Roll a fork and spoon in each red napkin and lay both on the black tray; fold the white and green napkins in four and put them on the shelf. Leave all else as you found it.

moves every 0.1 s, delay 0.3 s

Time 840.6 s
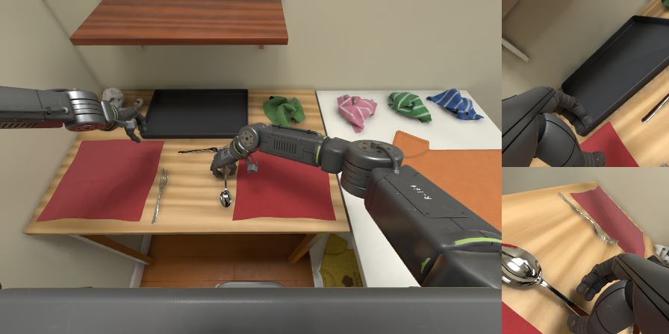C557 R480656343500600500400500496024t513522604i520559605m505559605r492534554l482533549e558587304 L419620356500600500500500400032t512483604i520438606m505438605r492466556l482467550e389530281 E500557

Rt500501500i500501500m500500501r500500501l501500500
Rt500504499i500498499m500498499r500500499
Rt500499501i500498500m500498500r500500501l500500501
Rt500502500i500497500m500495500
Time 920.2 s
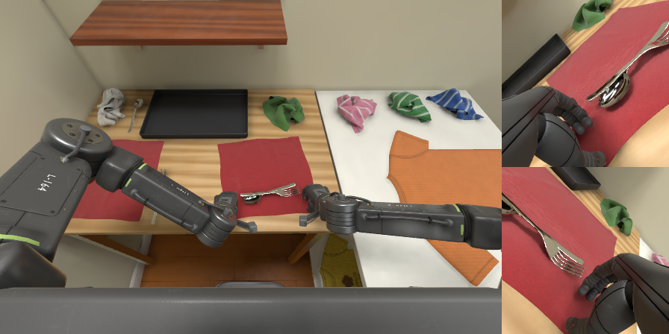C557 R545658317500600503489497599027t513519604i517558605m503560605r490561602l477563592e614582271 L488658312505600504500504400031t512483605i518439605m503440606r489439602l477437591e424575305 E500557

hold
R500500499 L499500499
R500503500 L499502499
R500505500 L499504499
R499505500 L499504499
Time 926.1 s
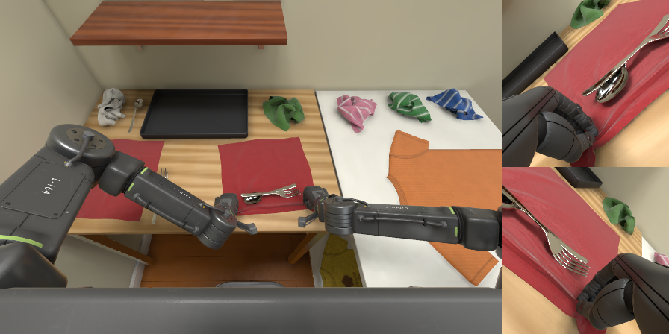C557 R546660318500600504489496599000t512540602i515548604m504546603r490545602l476547592e613584271 L488660312506600504500504400000t513459601i519456604m504454604r489457602l476456592e424578305 E500557

Rt506526483r500499500 Li498517492r500501500
Ll500501500
L499502499i498517491
Lt505475484i499518491m500508496r500501500
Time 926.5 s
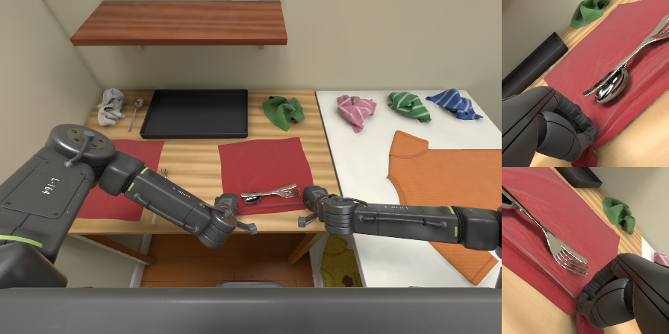C557 R546660318500600504489496599000t514540602i517548605m503544603r490544602l476546592e613584271 L488660312506600504500504400000t512459601i518456605m504455604r489458602l477457592e424578305 E500557

Rl501499500
hold
Li499517491l500501500
Lt507478486
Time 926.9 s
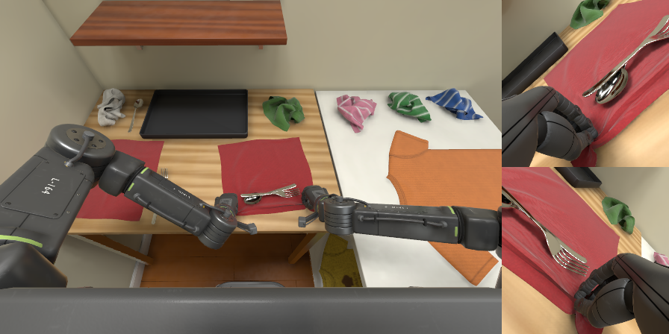C557 R545660318500600504489496599000t514540602i518548605m503542602r490543602l476545592e613584271 L488660312506600504500504400000t511457600i517457605m503455604r489459602l477457592e424578305 E500557

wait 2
R499501500 L499499500499500500500m501508497
R499498501498500500500 L499496501
R499497501 L499496501499500500500
L499497501i498515492r500501500
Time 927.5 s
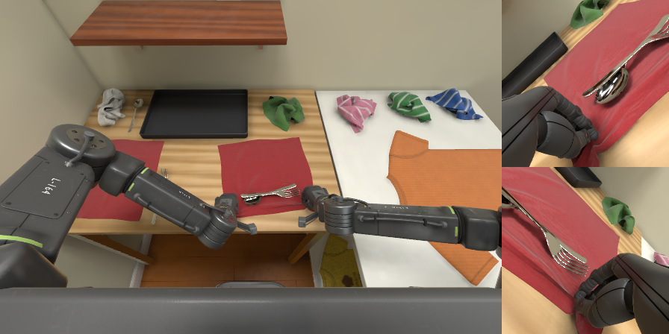C557 R545660318500600504489496599000t514540602i518548605m503542602r490543602l477544592e613584271 L488660312505600504500504400000t511455600i518459604m503456603r489460602l477458592e424578305 E500557

hold
Rt503526483
Lr500498500l500499500
Lt504484490i499511495m500507497l500498500
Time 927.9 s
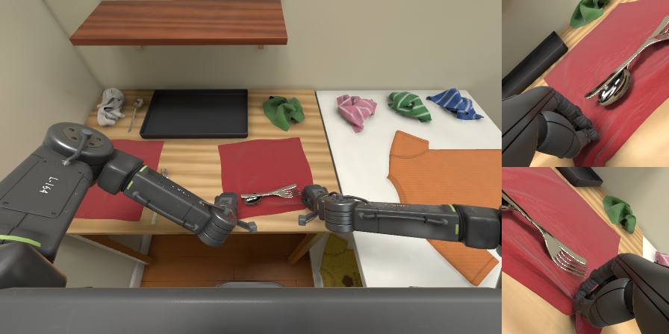C557 R545660318499600502489498599000t515540602i518548605m503542602r490543602l477544592e613583271 L488660312505600503500503400000t511455600i518459604m503455604r489460602l477458592e423577304 E500557

Rm500497499 Lt502492495i500507498m500504499
Lt502495496i501505499m500503499r500499500
L499499499500501500500t503499498i504501501m500501500r500497500l500497500
Rr500499500 L499498499500502501500t500509501i502495502m500497501r500494500l500495500
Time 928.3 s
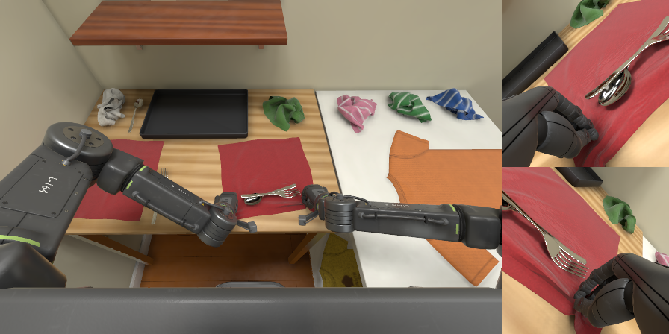C557 R545660318499600502489498599000t515540602i519548605m503542602r490543602l477544592e613583271 L488659312505600503500503400000t511456600i517459604m503455604r489459602l477458592e423577305 E500557

L498496500500503501500t500516503i502488503m500493502r500493500l500492500
Ri498481492 L498496500501503501500t500514503i501492502m500495501r500494500l500494500
L498496500501504501500t500513502i500489501m501492500r500492500l500493500
L498496500501504501500t500504501i499494501m501498500r500497500l500497500
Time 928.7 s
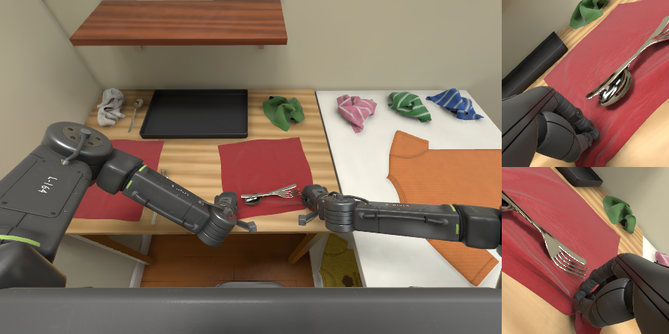C557 R545660318499600502489498599000t515540602i519548605m503542602r490543602l477544592e613583271 L487659312505600503499503400000t511459600i520458606m502456605r489456602l477454592e423576304 E500557

Rt503527483i499481491m501497499 L498495501500504501500t501507501i499492499m501493500r500493500l500493500
L498496501500503501500t501502501i499496499m500498500r500498500l500498500
Ri499480491l500499500 L499497501500502501500t501507500i499492498m500493499r500493500l500493500
Rm500496498r500499500 L499498500t501501501i499498499m500499500r500499500l500498500
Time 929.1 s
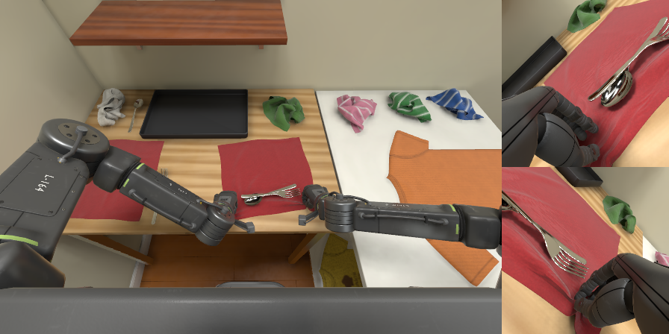C557 R545660318499600502489498599000t514540602i517548605m503542602r490543602l477544592e613583271 L487658312504600503495504400014t511474603i520449608m503447606r489448602l477446592e422575305 E500557

L499498500500501501500t501506501i499494499m500494500r500494500l500493500
Rt503527482 L499499500t501502501i499498499m500498500r500497500l500497500
L499500501t501507500i500492499m500492500r500492500l500492500
Lt500501500i500498500m500499500r500498500l500499500
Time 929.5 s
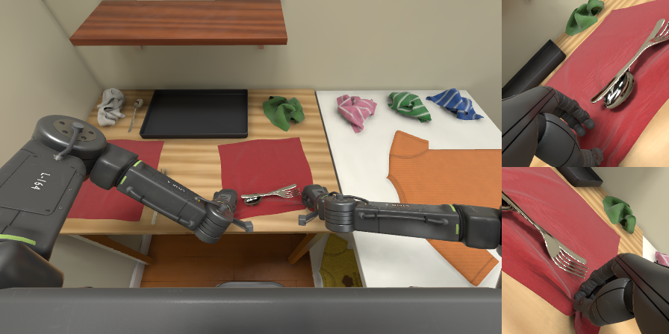C557 R545660318499600502489498599000t515540602i518548605m504542602r490542602l477544592e613583271 L486657313503600503492503400025t512479604i518442606m503442605r489443602l476441592e422573305 E500557

L500501501t500506500i500494500m500494500r500494500l500494500
Lt500503500i500498500m500498500r500498500l501498500
L500501500t500507500i500494500m500493500r500493500l501496500
L499501500t500502500i500498500m500498500r500498500
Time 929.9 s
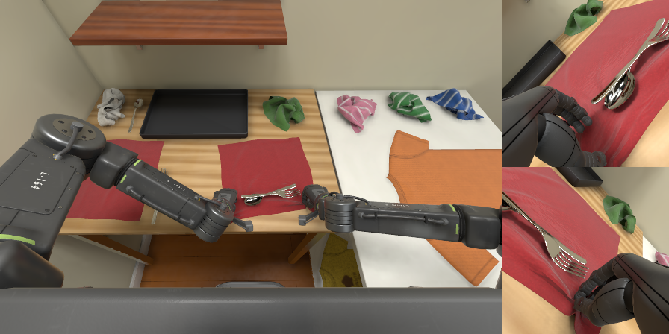C557 R545660318500600502489498599000t515540602i518548605m503541602r490542602l477544592e613583271 L486657314502600503491503400035t513484605i518437605m503437605r489437602l476435592e422573305 E500557

L499501500t500505500i500496500m500496500r500496500l500495500
L499502500t500503500l500497500
L500503499l500498500
L500505499
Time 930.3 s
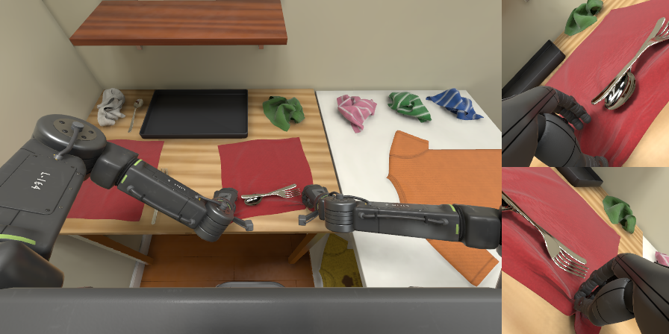C557 R545660318499600502489498599000t515540602i518548605m503541602r490542602l477544592e613583271 L486657314502600503491503400045t513489605i518432605m503432606r489431602l477430592e422573305 E500557

L500506499i500499500
L499505499
L499503499
hold
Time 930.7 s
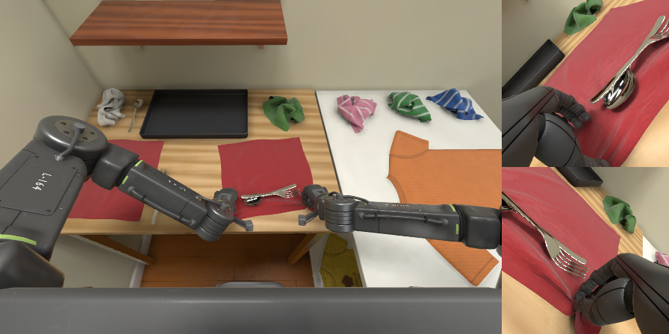C557 R545660318500600502489498599000t515540602i518548605m503541602r490542602l477544592e613583271 L486659314502600503491503400049t512492605i518430605m503430605r489430602l477428592e422574305 E500557

hold
L499501500
L499502500
L499503500
hold
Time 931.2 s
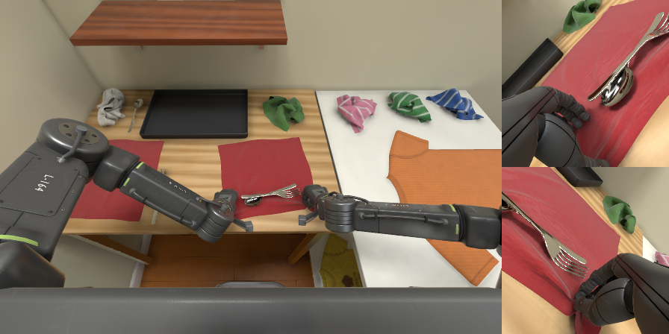C557 R545660318499600502489498599000t515540602i518548605m503541602r490542602l477544592e613583271 L486660314502600503491503400050t513492605i518429605m503430605r489430602l477428592e422575305 E500557

hold
hold
L499502500
Lt500499500
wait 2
Lt500498500i500501500m500501500r500502500l500502500
Lt500490500i500505500m500503500r500506500l500506500
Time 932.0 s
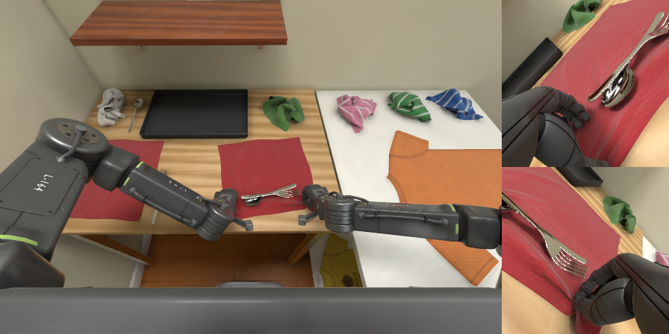C557 R545660318499600502489498599000t515540602i518548605m503541602r490542602l477544592e613583271 L486660315502600502491503400051t513493604i518429605m503430605r489430602l477428592e422575305 E500557

Lt501482498i499509499m500505499
Lt501480498i499509499m500505499l500504500
Li500507499m500506499r500505500l500505500
Lt500495500i500504500m500505500r500507500l500507500
L500501499t499501500m500504500r500507500l500507500
L500502499t499503501m500503500r500506500l500506500
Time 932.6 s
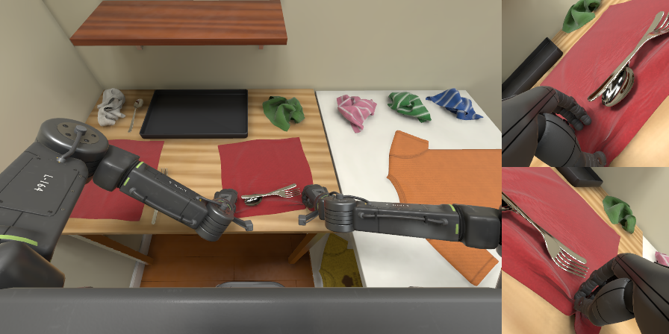C557 R545660318500600502489498599000t515540602i518548605m503541602r490542602l477544592e613583271 L486660315502600503491503400028t514477603i517438605m503435605r489435602l477434592e422575305 E500557

Lt499504501m500503500r500504500
Lt500505501
Lm500501500
Lt500507502i500498501m500498501r500497500l500497500
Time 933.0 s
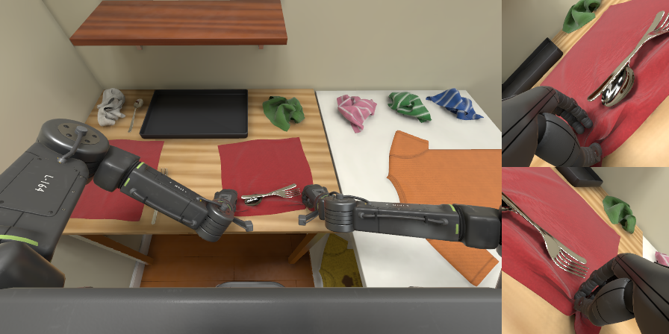C557 R545660318499600502489498599000t515540602i518548605m503541602r490542602l477544592e613583271 L486660315502600503491503400022t513474603i517441605m503440605r489443602l477442592e422575305 E500557

Lt499511502i500494501m500494501r500491500l500491500
L499502498t499512502i500493501m500492501r500490500l500489500
Lt499513501m500493500r500492500
Lt500514501m500495500
L499502498t500514501m500498500
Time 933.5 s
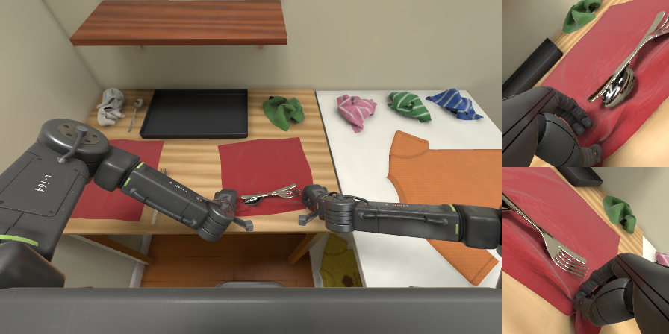C557 R545660318499600502489498599000t515540602i518548605m503541602r490542602l477544592e613583271 L486660315502600503491503400026t513477603i517438606m503438605r489439603l477438592e422575305 E500557

Lt500513501m501500500
Lt500509501i500502499m500503500r500501500l500502500
Lt500499500i500503499m500501499r500504500
Lt501486499i500507499m500503500r500506500l500506500
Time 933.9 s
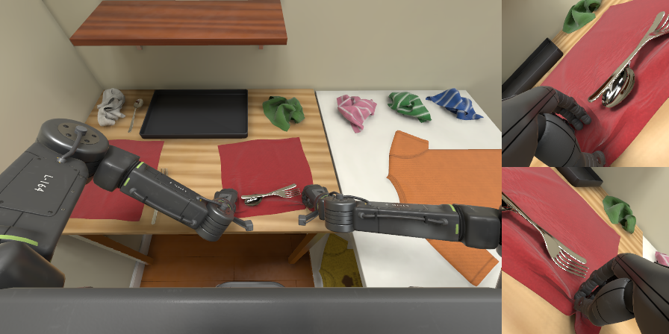C557 R545660318499600502489498599000t515540602i518548605m503541602r490542602l477544592e613583271 L486660315502600503491503400039t513484604i517434606m503433605r489434602l477432592e422575305 E500557

Lt502477496i500510498m500504499
L499502500t502476494i500510498m500505499
Lt501482495i500509498m500506499r500504500l500504500
Lt500495499i500504500r500505500l500505500
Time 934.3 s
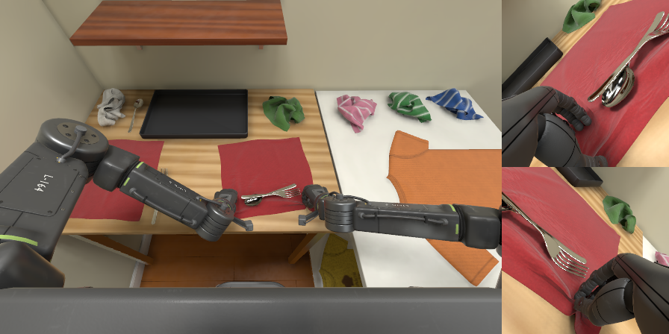C557 R545660318499600502489498599000t515540602i518548605m503541602r490542602l477544592e613583271 L486660314502600502491503400038t513487604i517437605m503435605r489437603l477435592e422575305 E500557

L500501498t499504503i500501501r500505500l500505500
Lt499508504m500501501r500504500l500505500
L500502498t499507503i500498501m500501501r500504500
Lt499505502l500503500
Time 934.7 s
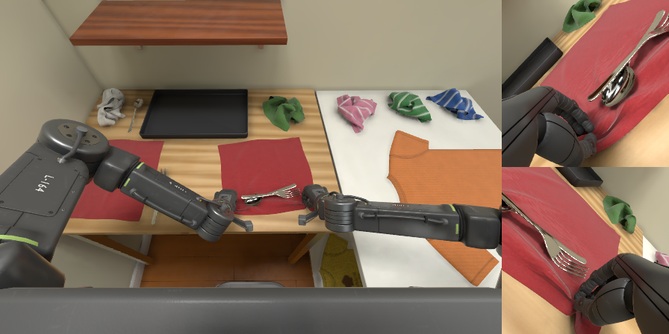C557 R545660318499600502489498599000t515540602i518548605m503541602r490542602l477544592e613583271 L486660315502600503491503400006t514463599i517448603m503441604r489442603l477441592e422575305 E500557

L499503499t500505502r500503500
Lr500501500
Lt500507502i500497501r500498500l500498500
Lt499510502i500495501m500499501r500494500l500494500
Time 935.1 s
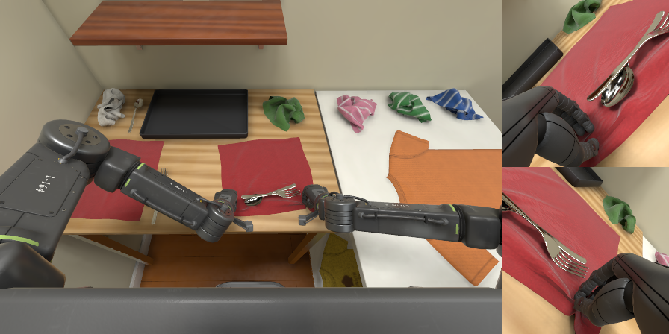C557 R545660318499600502489498599000t515540602i518548605m503541602r490542602l477544592e613583271 L486660315502600503491504400011t513468603i517447604m503443604r489449603l476446592e422575305 E500557

L499502499t499512502i500494501m500498501r500492500l501493500
Lt499513502i501494501l501494500
Lt500514502i501495501m500497501
L499503498t500514502
Lt500514501i500497500
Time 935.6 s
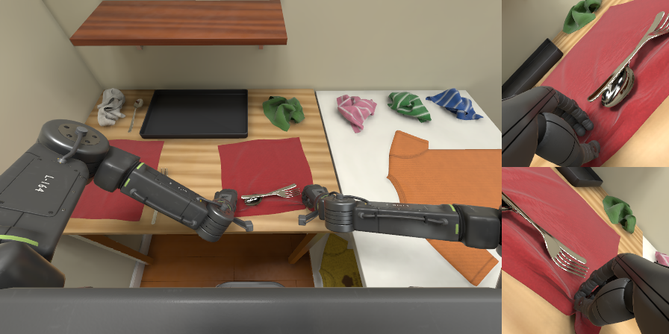C557 R545660318499600502489498599000t515540602i518548605m503541602r490542602l477544592e613583271 L486660315502600503491503400018t513473603i517442605m503442605r489441603l477440592e422575305 E500557

L499503498t500505501i500501500m500499500r500504500l500503500
Lt500493499i499507499m500503499r500507500l500507500
L499502498t501483496i499511497m500505498
Lt502478493i499512496m500506498
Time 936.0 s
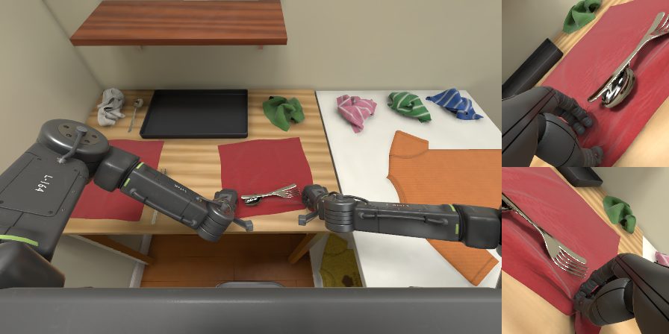C557 R545660318499600502489498599000t515540602i518548605m503541602r490542602l477544592e613583271 L486660315502600503491503400026t513479604i518439606m503440605r489440603l477438592e422575305 E500557

Lm500505499
L499501499t501491497i500505499r500501500l500501500
L499501499i500505499m500502500r500502500l500502500
L499502499i500506499m500502500l500503500
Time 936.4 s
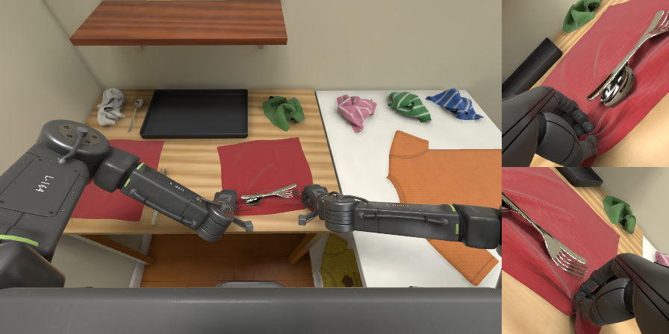C557 R545660318499600502489498599000t515540602i518548605m503541602r490542602l477544592e613583271 L486661315502600503491503400002t514463600i517450603m503446603r489447603l477445592e422575305 E500557

Lt500495499m500502500r500503500
Lt500500501i500503500m500501501l500502500
Lt500496499i500505499m500502500l500502500
Lt501492497i500508498m500503500r500502500
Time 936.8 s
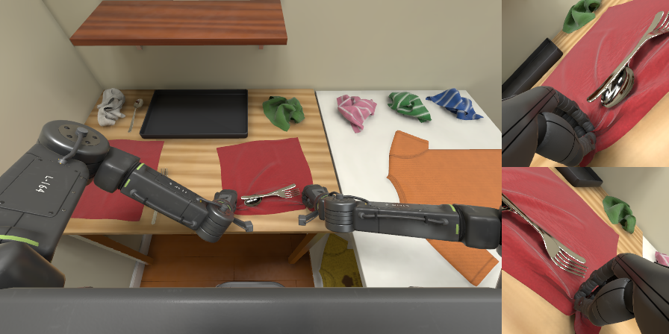C557 R545660318500600502489498599000t515540602i518548605m503541602r490542602l477544592e613583271 L486661315502600503491504400000t514462600i517450603m503448603r489449602l477447592e422575305 E500557

Lt501490496i500508498l500502500
Lm500503499
Lt501489495i500509497m500503499r500501500
Li500510497m500504499r500501500l500501500
L500502499t501489495
Lr500501500l500501500
Lt501488495r500501500l500501500
Li499511496
Lm500503499r500501500l500501500
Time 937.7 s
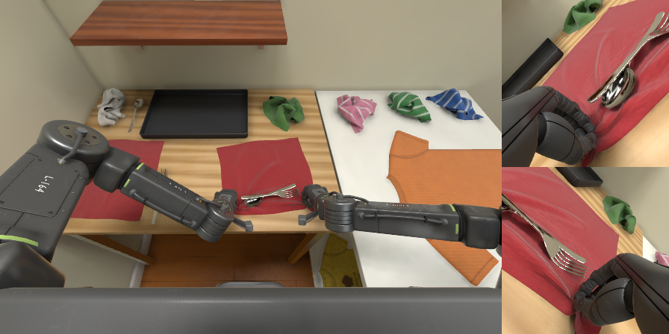C557 R545660318500600502489498599000t515540602i518548605m503541602r490542602l477544592e613583271 L486660315502600504491504400000t514462601i518450605m503452604r489453603l477452592e422575305 E500557

L499502499t501487494
Lr500501500
Ll500501500
hold
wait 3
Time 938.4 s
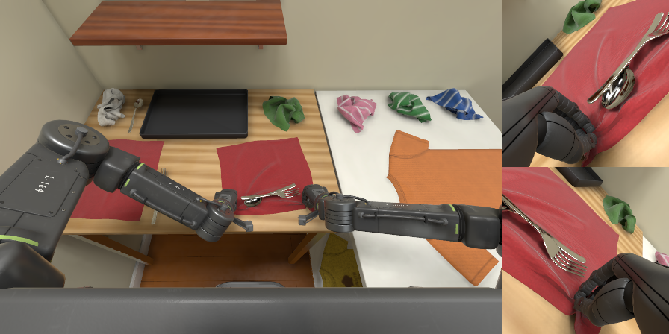C557 R545660318499600502489498599000t515540602i518548605m503541602r490542602l477544592e613583271 L486660315502600503491504400000t514462602i517450605m503452604r489455603l477453592e422575305 E500557

R499497501 L499499501499500500500
R499494503499500500500 L498495503498499500500
R499490506498500499500 L498490506497499499500i500512496
R499488508497500499500 L499486507496499499500r500501500
R499487509496501499500 L499484508496499499500
R499487509496501500500 L499485508495499500500t501487494m501503499
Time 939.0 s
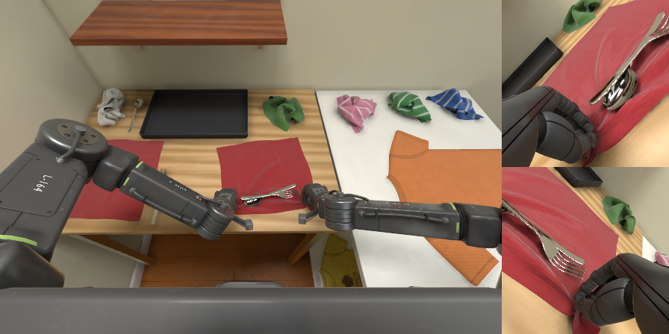C557 R545658319500600501489499599000t515540602i518548605m503541602r490542602l477544592e613583272 L486660315502600502492502400000t514461601i517450605m503452604r489455603l477454592e422575305 E500557

R499488510496500500500 L499486510495498500500l500501500
R499488511496500500500 L498488511495498500500e499484504
R499489513496500499500 L499488513495498499500i500513496m500503499
R499489515495500499500 L499488514495497499500
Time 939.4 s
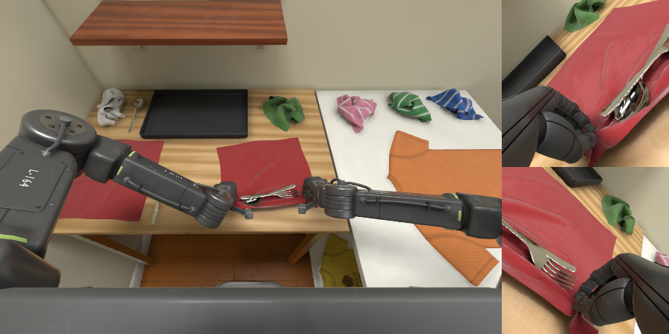C557 R545654322500600496490504599000t515540602i518548605m503541602r490542602l477544592e613580274 L486654319503600496493496400000t514461602i517450605m504453604r489456603l476454592e420569306 E500557

R499489516495500499500 L499488515495497499500
R499489516495500499500 L499489515495497500500t501486494i499513495m500504499r500501500
R499490515495500499500 L499491514495497500500l500501500
R499491514495500500500 L499492513495498499500
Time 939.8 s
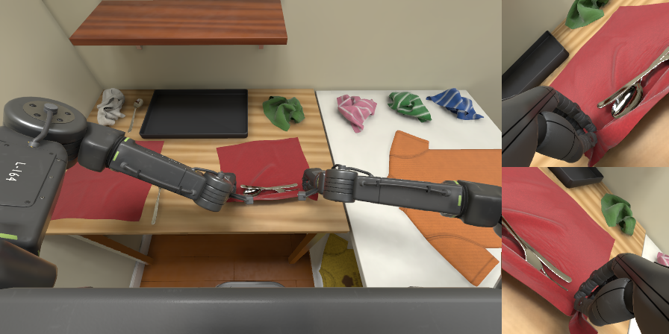C557 R545651326501600491490509599000t515540602i518548605m503541602r490542602l477544592e612578277 L486650323504599490496491401000t514461602i518450606m504454604r489456603l476454592e419565306 E500557

R499492511496500500500 L499493511496498499500t501486493i498514494m500503499r500501500
R499493509497500500500 L499494508497498499500r500501500l501501500
L500496505
hold
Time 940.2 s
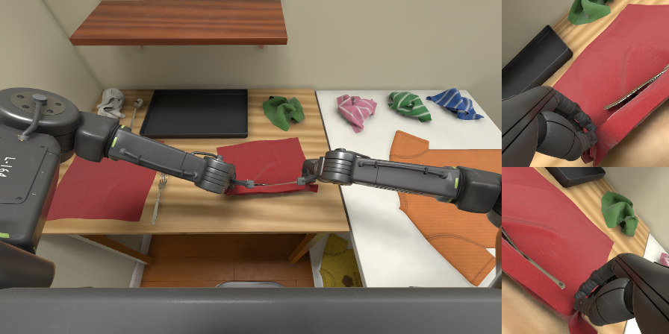C557 R545647332501599485490515598000t515541602i518548606m503541602r490542602l477544592e610576281 L486647327505599484499484401000t514460602i519450606m503455604r489457603l476455592e419561307 E500557

hold
hold
R500500503496500499500 L499501503497500501500
R500501506492501499500e492495512 L499501507493500501500e506493504
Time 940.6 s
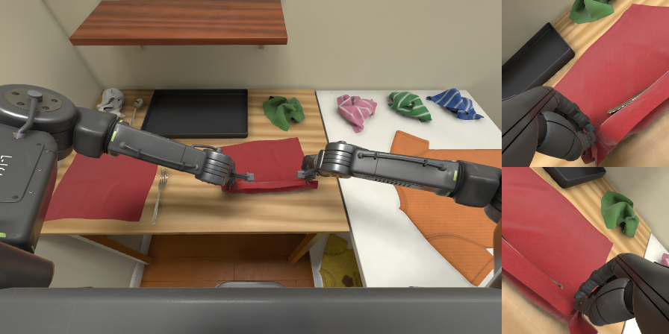C557 R545646334502599483490517598000t515541602i518548605m503541602r490542602l477544592e610575282 L486646329506598482500482402000t514460602i517450606m503455604r489457603l477456592e419560307 E500557

R500502511488501499500 L499502512488500500500e510491505
R500503513486502498500 L499503515486500500500
R499504514485502498500 L500503517485500500500
R499504513484502498500 L500504516484501500500
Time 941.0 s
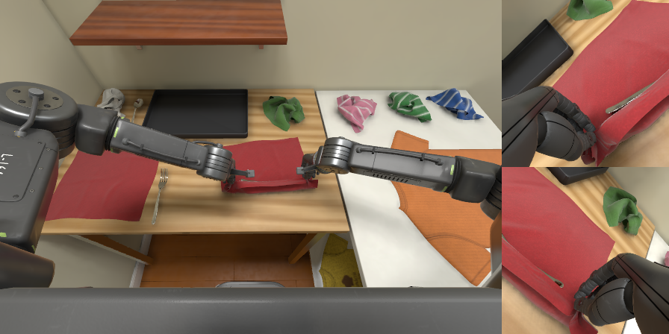C557 R545647335502597475491525596000t515541602i518548605m503541602r490542602l477544592e608574285 L486647331505597475501475403000t514460602i517450606m503455604r489457603l477456592e420558308 E500557

R499506513484502499500 L500506515484500500500
R500508512484501499500 L499509514484500500500
R500512512484501499500 L500512514484500500500
R500514512484501499500 L500514513484500499500
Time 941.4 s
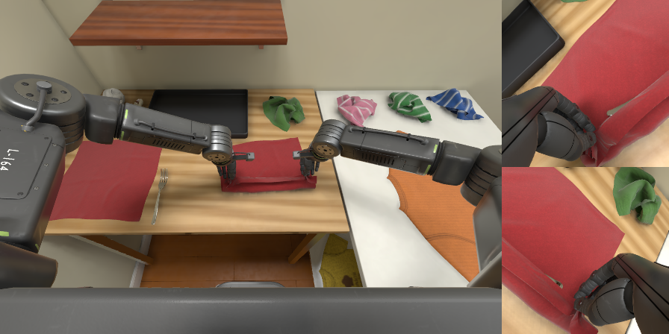C557 R545649340503590457494543590000t515541602i518548605m503541602r490542602l477544592e601574292 L486649337504590457500457410000t514460602i517450606m503455604r489457602l477456592e424558309 E500557

R499514510486501499500 L499514511486500500500
R499511508489501499500 L499511507489500499500
R499507504 L500507503493500500500
R500503501497500499500
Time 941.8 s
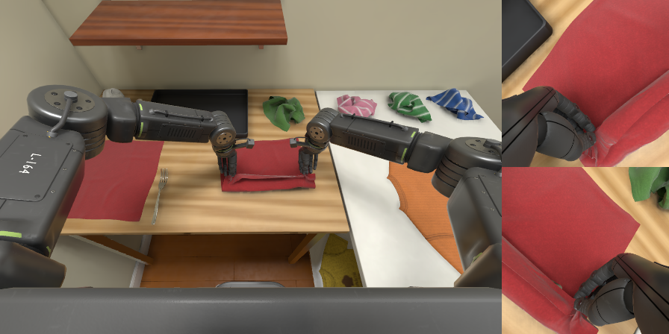C557 R545653343503580440495560580000t515541602i518548606m503541602r490542602l477544592e592577297 L486653341505580441500441420000t514460602i517450606m503455604r489457602l477456592e431564310 E500557

L500500499500500500500
R500499498
R500499499501500500500
hold
